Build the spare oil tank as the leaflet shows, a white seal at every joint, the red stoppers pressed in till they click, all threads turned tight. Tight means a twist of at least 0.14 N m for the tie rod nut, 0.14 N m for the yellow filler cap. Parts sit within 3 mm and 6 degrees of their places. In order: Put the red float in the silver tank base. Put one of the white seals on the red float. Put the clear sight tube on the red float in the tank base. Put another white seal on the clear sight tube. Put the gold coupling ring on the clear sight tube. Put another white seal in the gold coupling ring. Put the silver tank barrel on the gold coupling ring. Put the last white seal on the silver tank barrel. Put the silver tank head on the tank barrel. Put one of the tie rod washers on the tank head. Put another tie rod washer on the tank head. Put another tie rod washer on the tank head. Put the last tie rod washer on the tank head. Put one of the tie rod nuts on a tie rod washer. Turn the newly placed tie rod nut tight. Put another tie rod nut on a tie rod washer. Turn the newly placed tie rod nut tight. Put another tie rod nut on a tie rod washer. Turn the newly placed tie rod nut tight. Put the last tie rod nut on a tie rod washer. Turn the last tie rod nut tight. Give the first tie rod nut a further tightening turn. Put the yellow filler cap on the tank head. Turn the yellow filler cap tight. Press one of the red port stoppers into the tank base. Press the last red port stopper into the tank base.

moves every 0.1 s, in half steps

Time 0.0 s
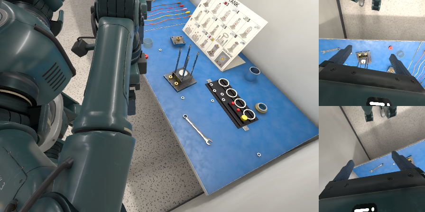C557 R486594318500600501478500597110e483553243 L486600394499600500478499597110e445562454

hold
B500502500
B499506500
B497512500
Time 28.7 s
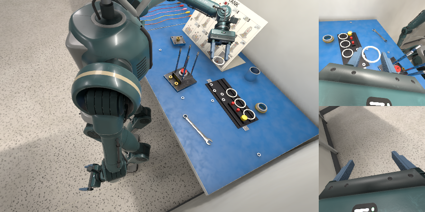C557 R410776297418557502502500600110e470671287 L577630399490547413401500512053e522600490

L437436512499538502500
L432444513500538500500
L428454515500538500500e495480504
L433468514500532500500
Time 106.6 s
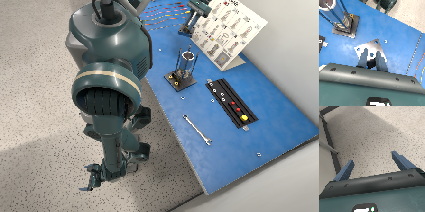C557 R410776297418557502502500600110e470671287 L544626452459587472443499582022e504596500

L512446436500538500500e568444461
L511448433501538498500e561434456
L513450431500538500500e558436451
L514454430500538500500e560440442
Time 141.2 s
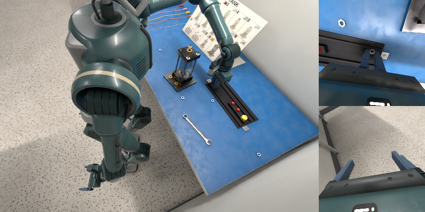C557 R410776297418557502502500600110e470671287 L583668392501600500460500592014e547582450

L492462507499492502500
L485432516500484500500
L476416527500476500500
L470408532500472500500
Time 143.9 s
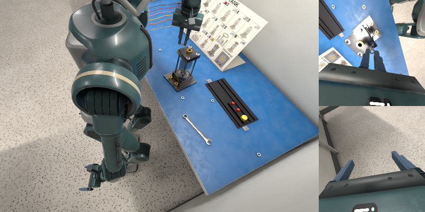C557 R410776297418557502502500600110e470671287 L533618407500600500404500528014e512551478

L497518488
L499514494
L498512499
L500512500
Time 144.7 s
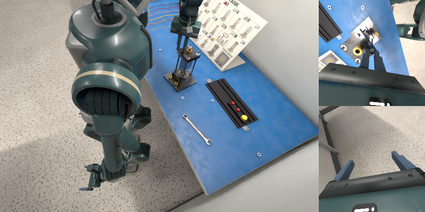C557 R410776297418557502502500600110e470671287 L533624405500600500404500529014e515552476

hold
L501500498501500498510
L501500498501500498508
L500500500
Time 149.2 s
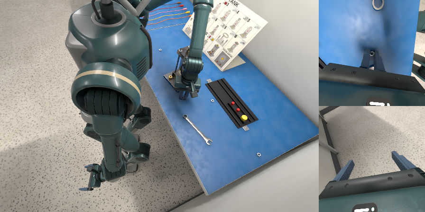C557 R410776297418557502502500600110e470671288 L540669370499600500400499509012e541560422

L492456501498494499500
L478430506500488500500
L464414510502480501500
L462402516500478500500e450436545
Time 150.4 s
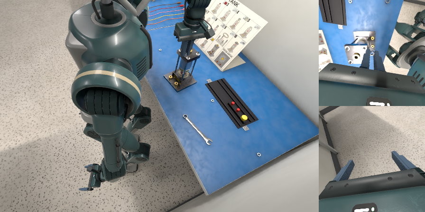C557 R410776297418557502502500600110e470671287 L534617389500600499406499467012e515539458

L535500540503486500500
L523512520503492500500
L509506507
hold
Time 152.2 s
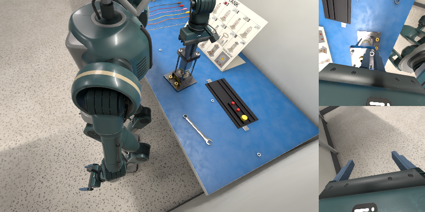C557 R410776297418557502502500600110e470671287 L540623392500600500408500460012e517540458

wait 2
L500500500500500500510
L500500500500490500507
L500500500498452499500e495494496
L500500500498410499500e494492495
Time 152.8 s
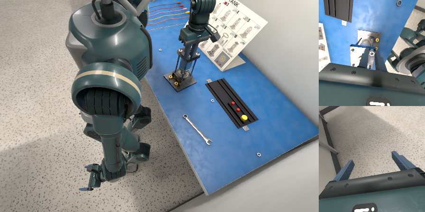C557 R410776297418557502502500600110e470671287 L540623392500600500414500448019e516540458

L500500500499390502500e494494495
L500502500499386502500e498500499
L500500500499384502500e505504504
L500500500499384502500e505504504
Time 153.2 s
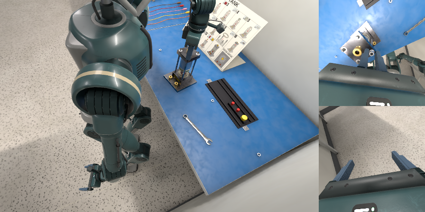C557 R410776297418557502502500600110e470671287 L540623392500600500468500405019e516540458

L500500500497384500500e498498499
L500502500500384500500e497496498
L499500502500386500500e498498499
L500500500499386502500e500502500
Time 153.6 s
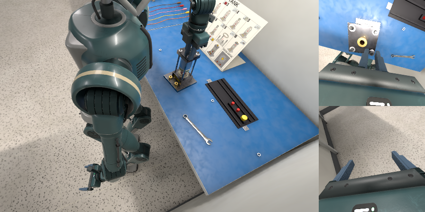C557 R410776297418557502502500600110e470671288 L540623392500600500549500413019e516539457

L500500500497386500500e494494495
L500500500499384502500
L500500500500384500500
L500500500500388500500
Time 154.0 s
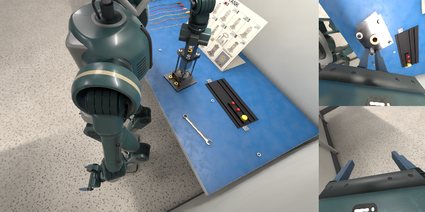C557 R410776297418557502502500600110e470671287 L540623392500600500599500486019e512535454

L500500500498408499500
L502500501497432500490e461470462
L502498501497462500500
L501498498500490500500e483488482
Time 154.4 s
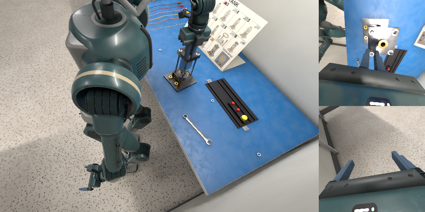C557 R410776297418557502502500600110e470671287 L539624392500600500593500537012e505530447

L503498500501542498500e508506509
L501498498501588498500
L501500498500612500496e553546556
L500500497502616501500
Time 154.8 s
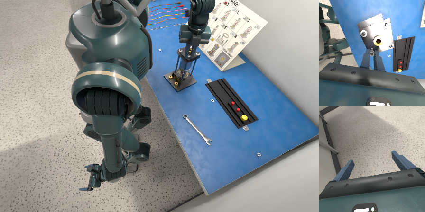C557 R410776297418557502502500600110e470671287 L540623392500600500599500489012e510534452

L500500497501616498500
L498500499501616498500
L498500499500616500500
L497500498502616501500
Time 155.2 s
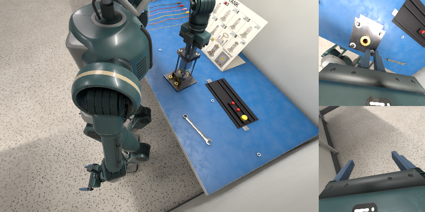C557 R410776297418557502502500600110e470671287 L540623392500600500560500420012e518543460

L497500498502616501500
L497500498500616500500
L497500498500616500500e525536517
L496500499500616500500
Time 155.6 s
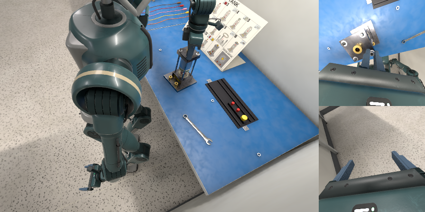C557 R410776297418557502502500600110e470671287 L540623392500600500492500400012e525551464

L496500499500616500500
L496500499502616501500e521530509
L496500499502616501500
L496500499501616498500
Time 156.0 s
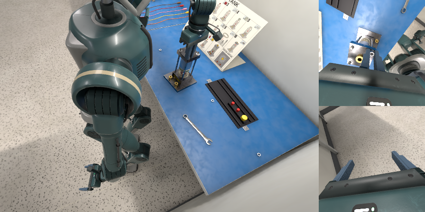C557 R410776297418557502502500600110e470671288 L540623392500600500415500447012e529557466

L496502499500616500500e516530505
L496502499502616501500
L496502499502616501500
L496502499500616500500e515530504
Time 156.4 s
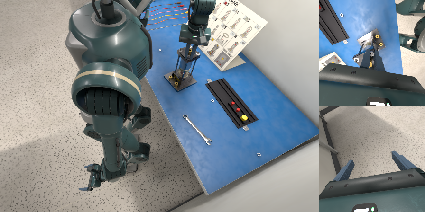C557 R410776297418557502502500600110e470671288 L540623392500600500401500516012e532563466

L496502499500616500500
L496502499500616500500
L496502499502616501500e513526500
L497502498502616501500e510518497
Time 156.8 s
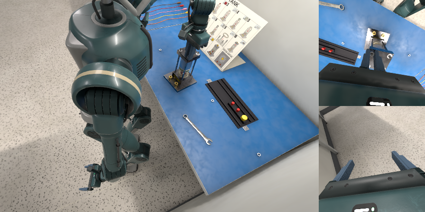C557 R410776297418557502502500600110e470671287 L540623392500600500453500588012e535569467

L497502498500616500500e507514498
L497502498500616500500
L497502498500616500500e510522500
L497502498500608500500
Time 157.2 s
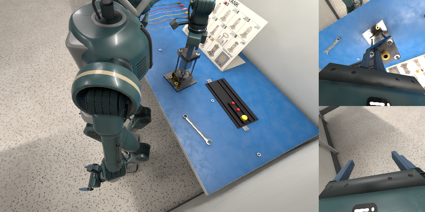C557 R410776297418557502502500600110e470671288 L540623393500600500533500595012e537573467

L497502498500570500500
L495502496500530500500
hold
hold
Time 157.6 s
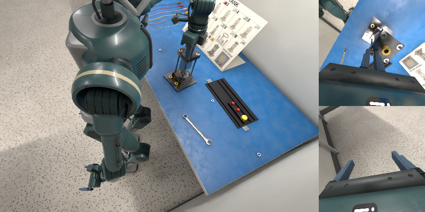C557 R410776297418557502502500600110e470671288 L540623393501600500560500580012e538575467

L495502496500498500510
L495502496499488502507
L498500499499450502500
L502500501499410502500e490478500
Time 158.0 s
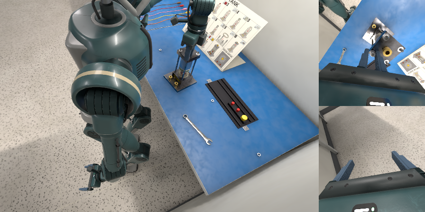C557 R410776297418557502502500600110e470671288 L540624392500600500548500588019e537574467

L500500500500390500500
L500498500500384500500
L500500500500384500500e487472500
L502500501500384500500
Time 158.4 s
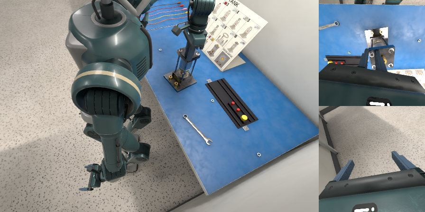C557 R410776297418557502502500600110e470671287 L540624392500600500469500595019e535569467

L500500500500384500500
L500500500497384500500e486472499
L500500500497384500500
L500498500500384500500
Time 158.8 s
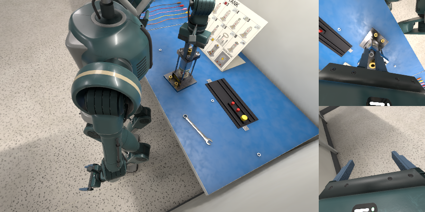C557 R410776297418557502502500600110e470671288 L540624392500600500409500542019e532563467

L500500500500384500500e482468494
L503500500500384500500
L500500500497384500500
L500498500497382500500e479468494
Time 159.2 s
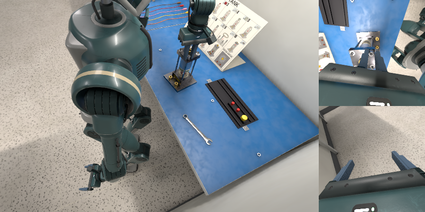C557 R410776297418557502502500600110e470671287 L540624392500600500408500461019e529557465

L502500501500384500500
L500500500500384500500
L500500500499384502500e477466487
L502498501499384502500
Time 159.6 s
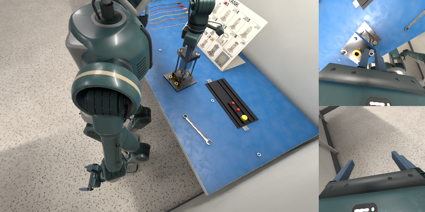C557 R410776297418557502502500600110e470671287 L540624392500600500467500406019e524550463

L502498501500384500500
L500500500500384500500
L500500500498384499500e469462478
L500500500497384500500
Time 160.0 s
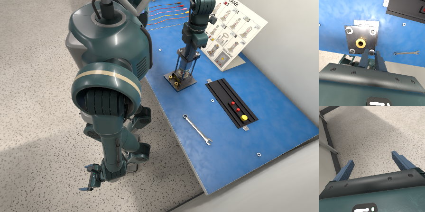C557 R410776297418557502502500600110e470671287 L540624392500600500548500412019e519542460

L500498500497384500500e479476484
L500500500499390502500
L502500501500408500500
L500500500500432500490
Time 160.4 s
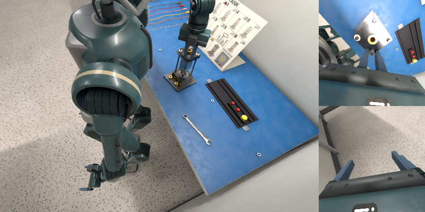C557 R410776297418557502502500600110e470671288 L540624392500600500595500470019e514537456

L500498500500462500500
L500500500500488500500
L500500500500522500500
L500500500500552500500
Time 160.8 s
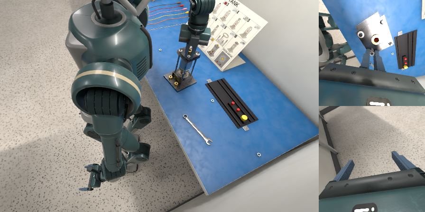C557 R410776297418557502502500600110e470671288 L540624392500600500598500481012e513536455

L500500500500582500496
L500500500501602498500
L500500500501610498500
L498500499503610500500
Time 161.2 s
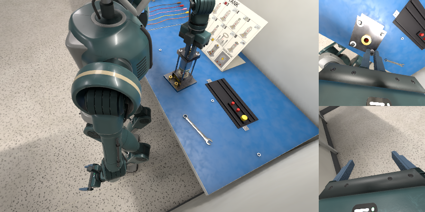C557 R410776297418557502502500600110e470671288 L540623392500600500572500431012e519543460

L498502499503610500500
L498502499500612500500
L498502499500612500500e522532514
L498502499502612501500
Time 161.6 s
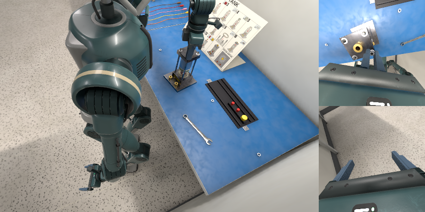C557 R410776297418557502502500600110e470671288 L540623392501600500491500400012e525550464

L498502499502612501500
L497502498500612500500
L497502498500610500500e517528508
L497502498500612500500
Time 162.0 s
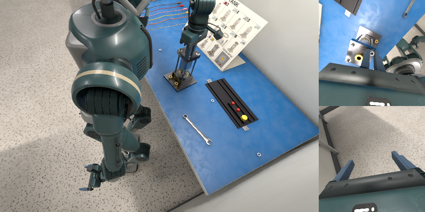C557 R410776297418557502502500600110e470671288 L540623392500600500422500437012e529557466

L497502498500612500500
L497502498502612501500e516528502
L497502498502612501500
L497502498500612500500
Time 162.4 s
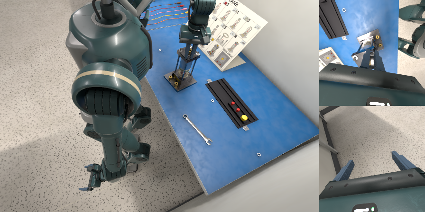C557 R410776297418557502502500600110e470671287 L540623392500600500401500512012e532563467

L497502498500614500500e513526503
L495502496500614500500
L495502496500612500500
L495502496502612501500e514524498
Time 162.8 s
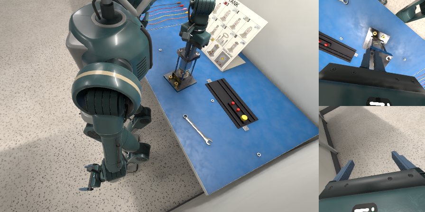C557 R410776297418557502502500600110e470671287 L540623392501600500440501580012e535569467

L495502496502614501500
L495502496502614501500e511520499
L495502496500612500500
L495502496500612500500
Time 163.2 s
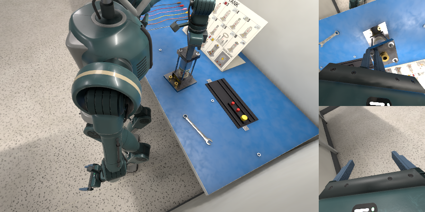C557 R410776297418557502502500600110e470671287 L541623392501600500516500599012e537574467

L494502498502612501500e511524496
L494502498502606501500
L494502498502568501500
L495502496500528503500
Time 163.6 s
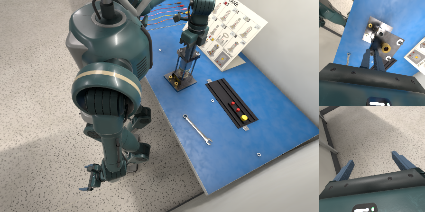C557 R410776297418557502502500600110e470671287 L541624393501600500573499569012e539578467

hold
hold
L494502498499498502510
L494502498499488502507
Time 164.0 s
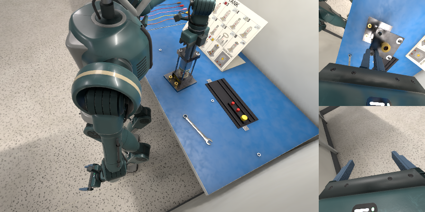C557 R410776297418557502502500600110e470671287 L541624393501600500576500565012e539578467

L494502498499450502500
L498500499500410500500e492476501
L500500500500388500500
L500498500500384500500
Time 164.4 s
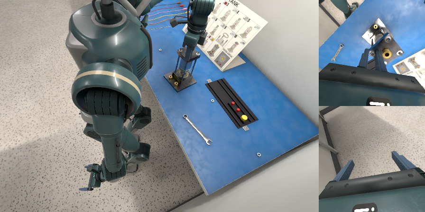C557 R410776297418557502502500600110e470671287 L540624392501600500532500595019e538575467

L500500500499382502500e489472501
L503500500499382502500
L502500501499384502500
L500500500499384502500e487474500
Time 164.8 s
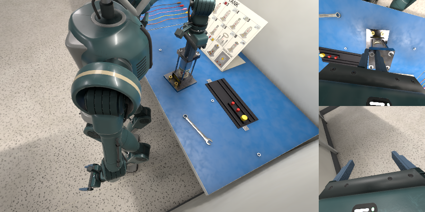C557 R410776297418557502502500600110e470671288 L540624392500600500461500592019e536570467

L500500500500384500500
L500498500500384500500
L500500500500384500500e484470498
L502500501500384500500
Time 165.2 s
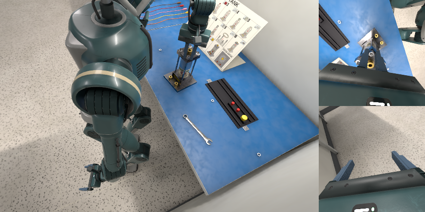C557 R410776297418557502502500600110e470671288 L540624392500600500403500523019e533564467

L500500500498384499500
L500498500498384499500e482470497
L502498501500384500500
L502500501499384502500
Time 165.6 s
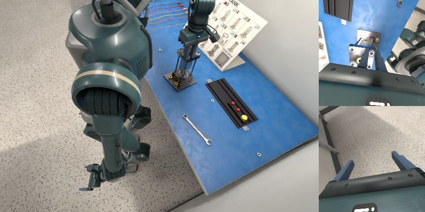C557 R410776297418557502502500600110e470671287 L540624392500600500412500452019e529558466

L500500500497384500500e479468491
L500500500500384500500
L500498500500384500500
L502500501499386502500
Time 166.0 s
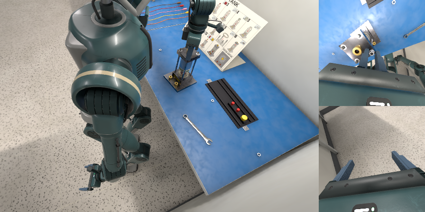C557 R410776297418557502502500600110e470671287 L540624392500600500487500401019e525551464

L502500501497386500500e474464485
L500500500500384500500
L500498500500384500500
L502498501499388502500
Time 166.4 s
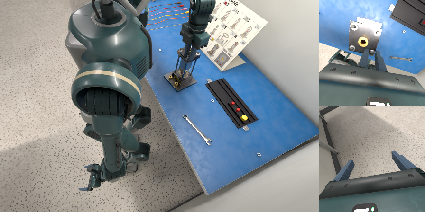C557 R410776297418557502502500600110e470671288 L540624392500600500564500423019e520544460

L502498501497406500500
L500500500500432500490
L500500500500460500500
L501500498500490500500
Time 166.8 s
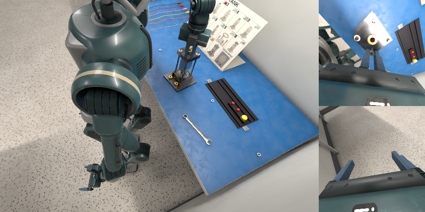C557 R410776297418557502502500600110e470671288 L540624392500600500594500465012e516539458

L501500498500542500500
L501500498501588498500e521526516
L501500498501610498496
L500500500501614498500
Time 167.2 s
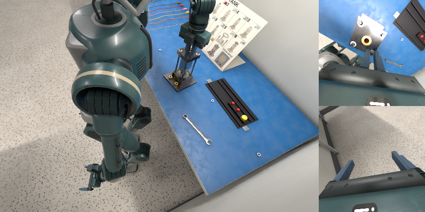C557 R410776297418557502502500600110e470671287 L540623392500600500574500432012e519544460

L500502500500614500500
L498502499502614501500e525532514
L498502499502614501500
L498502499501614498500
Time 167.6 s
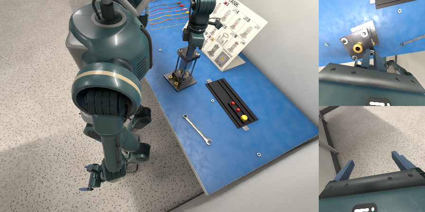C557 R410776297418557502502500600110e470671287 L540623392500600500501500400012e525551464

L498502499500612500500
L497502500500612500500e518530509
L497502500502612501500
L497502500503614500500
